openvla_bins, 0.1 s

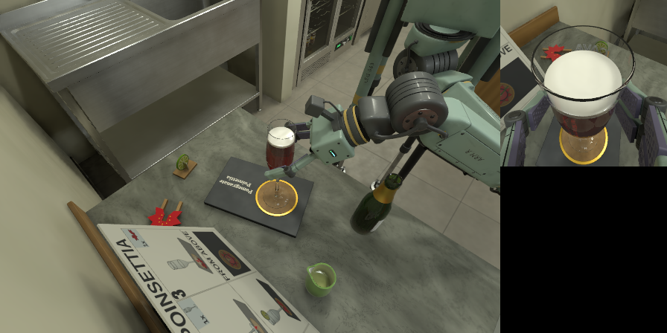R 51 -21 517, -76 28 59, 17 -79 59, 78. Base. Camera 1434, -4 -60 -80

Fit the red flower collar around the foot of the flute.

128 128 128 128 128 128 166 128 128 128
